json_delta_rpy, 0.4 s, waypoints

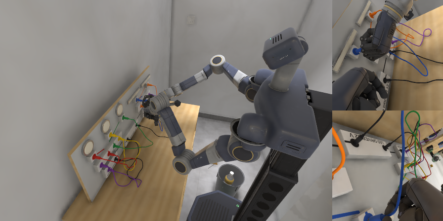R 697 -25 258, 89 42 16, -28 80 -53, 0, tips 17 36 106, 19 52 108, 6 45 62, -10 43 56, -22 42 51. L 535 89 236, 4 4 -100, -74 67 0, 11, tips 17 -29 106, 18 -66 108, 7 -43 74, -10 -41 66, -22 -40 59. Base. Camera 126 729 878, 37 -71 -59, -88 -48 2

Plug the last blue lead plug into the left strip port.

{"right": {"position": {"x": 18.1, "y": 0.7, "z": 2.3}, "rotation": {"roll": 0.0, "pitch": 0.0, "yaw": -0.2}, "thumb": {"thumb_x": 1.8, "thumb_y": 9.3, "thumb_z": -4.5}, "index": {"index_x": 2.0, "index_y": -9.1, "index_z": -5.7}, "middle": {"middle_x": 0.0, "middle_y": -0.7, "middle_z": 0.6}, "ring": {"ring_x": -0.4, "ring_y": -0.4, "ring_z": 0.1}, "little": {"little_x": 0.6, "little_y": -0.4, "little_z": 0.3}}, "left": {"position": {"x": 0.3, "y": -0.1, "z": -0.1}, "grip": 0.12, "thumb": {"thumb_x": 0.4, "thumb_y": 0.0, "thumb_z": 0.1}, "index": {"index_x": 0.0, "index_y": 0.1, "index_z": 0.0}, "middle": {"middle_x": 0.0, "middle_y": 0.0, "middle_z": 0.1}, "ring": {"ring_x": 0.0, "ring_y": -0.1, "ring_z": -0.4}, "little": {"little_x": 0.2, "little_y": 0.0, "little_z": 0.1}}, "base": {"forward": 0.0, "left": 0.1, "turn_left": 0.0}}
